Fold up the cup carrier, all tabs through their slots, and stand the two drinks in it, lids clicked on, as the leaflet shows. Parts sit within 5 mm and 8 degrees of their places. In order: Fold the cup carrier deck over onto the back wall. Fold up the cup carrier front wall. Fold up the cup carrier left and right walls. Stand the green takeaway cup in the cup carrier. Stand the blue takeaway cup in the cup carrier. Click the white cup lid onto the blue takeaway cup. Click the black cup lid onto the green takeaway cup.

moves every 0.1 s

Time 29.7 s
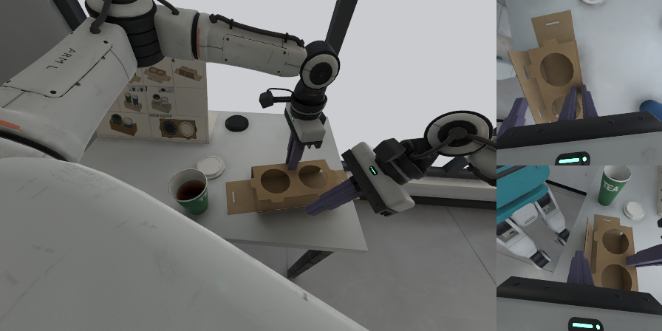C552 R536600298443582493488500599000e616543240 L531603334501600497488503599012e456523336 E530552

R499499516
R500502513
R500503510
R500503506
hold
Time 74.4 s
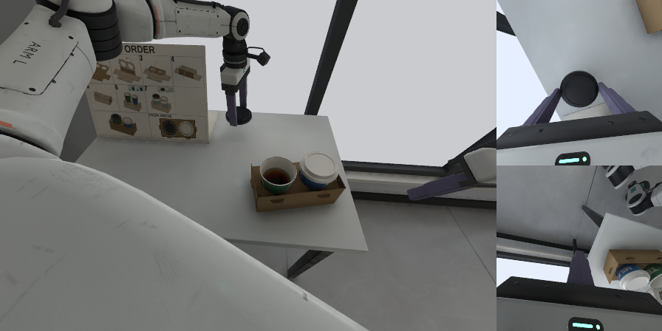C552 R595593305486596524401487495000e626534217 L492602390500600501471501404095e440520336 E530552

L515484453499506500500e483480494
L515484452499505500500
L514484452499505500500
L514484451498506500500
L514484452498506500500
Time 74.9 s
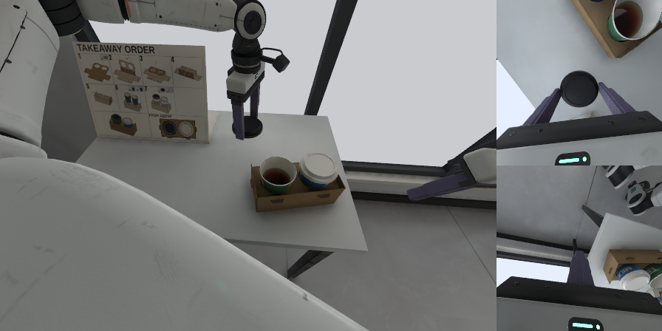C552 R595594305486596524401487495000e626534217 L500592361500600501459501409095e432511333 E530552

L515484452499505500500e501484494
L515484452499505500500
L515483452499506500500
L515484453499506500500
L514488456499505500500
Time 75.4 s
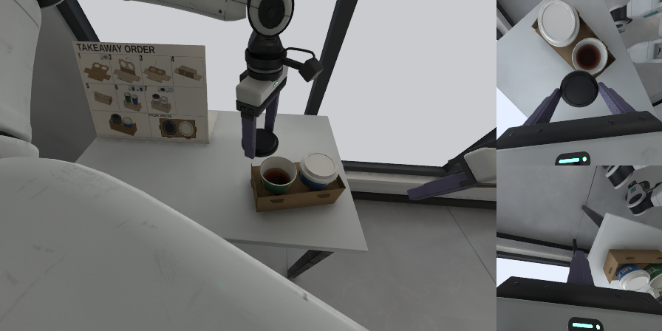C552 R595593305486596524401487495000e626534217 L508583335500600501450501413095e434502330 E530552

L512493461499505500500
L508502474499504500500
L504509487499503500500e507498500
L501508496499502500500
hold
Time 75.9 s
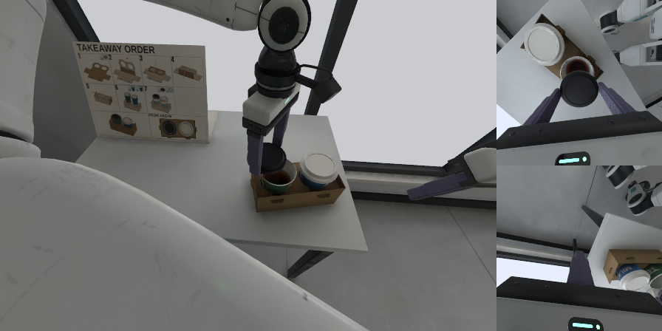C552 R594593305486596524401487495000e626534217 L511584325500600500445500417095e438500329 E530552

L500500500
hold
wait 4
L510503494
L519506488
L518510489
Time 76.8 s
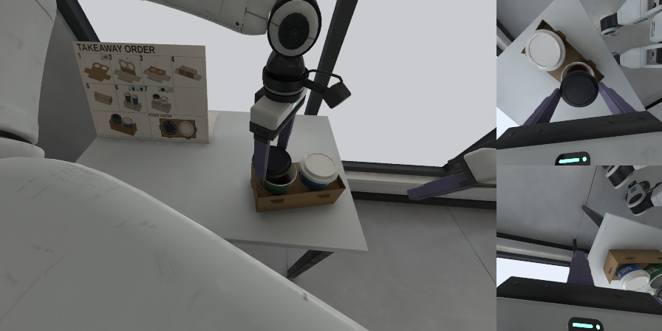C552 R595593305486596524401487495000e626534217 L515586322500600500445500416095e443500329 E530552

L512512492
L506512496
L501511499
L500509500
L500508500
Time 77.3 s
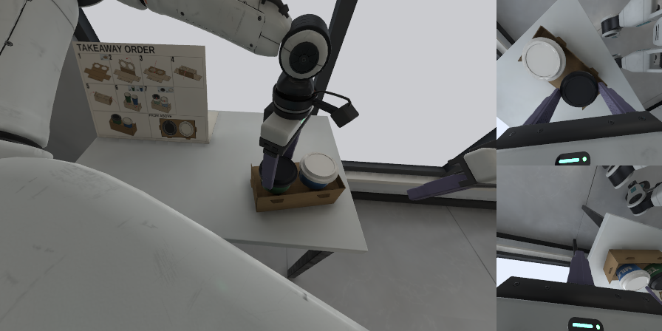C552 R595593305486596524401487495000e626534217 L519591320500600500445500416095e447502331 E530552

L500509500
L500511500
hold
L500509501
L500503501
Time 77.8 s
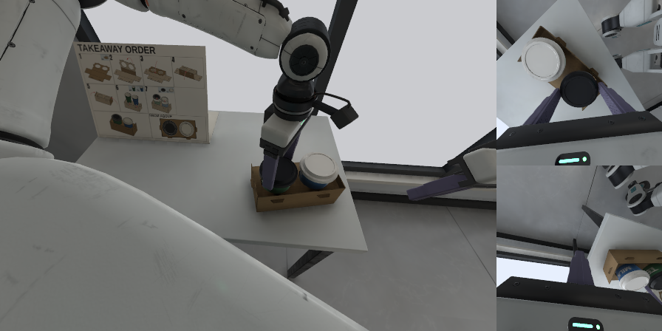C552 R595593305487596524401487495000e626534217 L519592321500600500445500416095e448502331 E530552

L500497501
L500491501
L500487500
L500490500
hold
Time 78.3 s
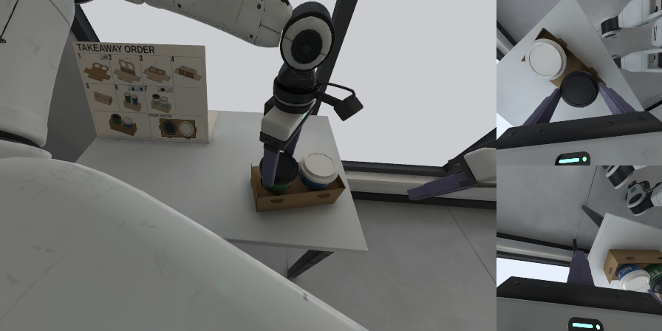C552 R595593305486596524401487495000e626534217 L519588320500600500445500416095e447501330 E530552

L500499500
hold
hold
L500503500
L500507500e502499499
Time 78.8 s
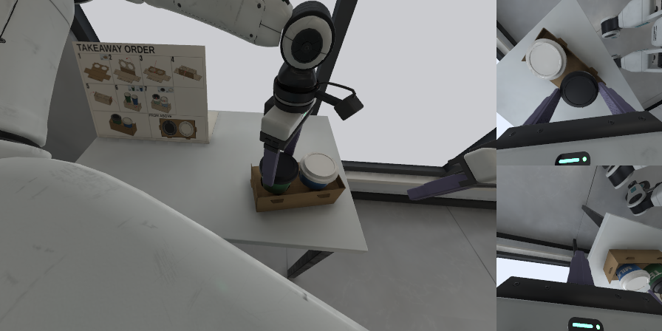C552 R595593305486596524401487495000e626534217 L519589320500600500445500416095e447501330 E530552

L500508500e502500500
L500505500
L500504500
L500503500501500500517
hold
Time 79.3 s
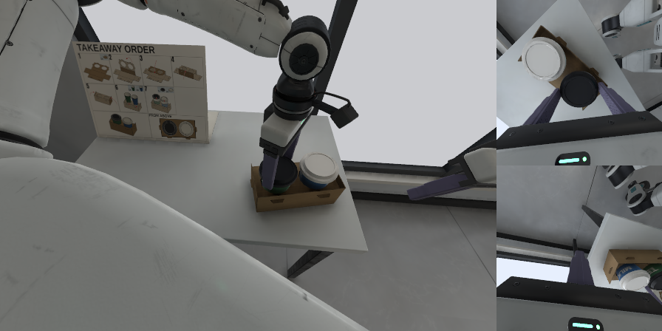C552 R595593305486596524401487495000e626534217 L519592320500600500445500416095e448502330 E530552

L500501500500500500500
hold
hold
hold
hold
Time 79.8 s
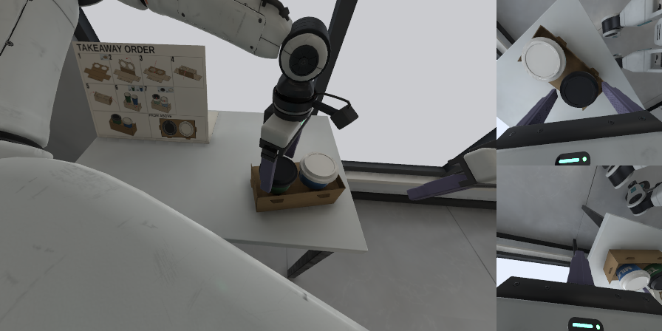C552 R595593305486596524401487495000e626534217 L519592320500600500445500416112e448502330 E530552

hold
R500500500500500500540 L500490500
R500500500500500500540 L498480500
R500500500500500500540 L490476496
R500500500500500500540 L479477492500500500516
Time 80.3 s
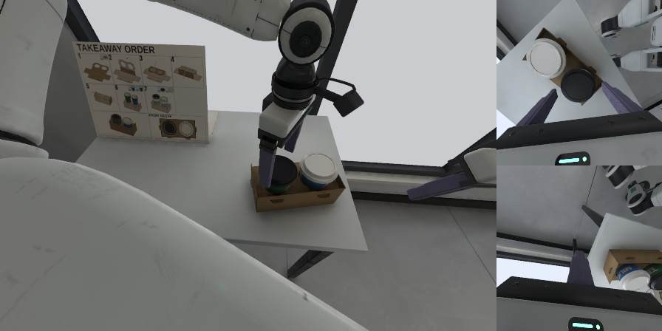C552 R595593305486596524401487495006e626534217 L517585320500600500445500417112e444499329 E530552

R500500500500500500540 L467478487
R500500500500500500540 L459479483e458492489
R500500500500500500540 L455480482e455495487
R500500500500500500540 L456481483e456500487
R500500500500500500540 L465485487e466502488
